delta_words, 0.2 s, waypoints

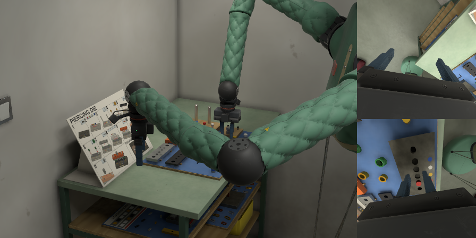R 210 876 2105, 0 100 0, 93 0 -36, 31. L -128 712 1552, 0 100 0, 0 0 100, 110. Base. Camera 960, 0 35 94, 100 0 0

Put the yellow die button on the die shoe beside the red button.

R right 21 down 3 away 49 ccw 5 L away 1 tipaway 0 B500500500
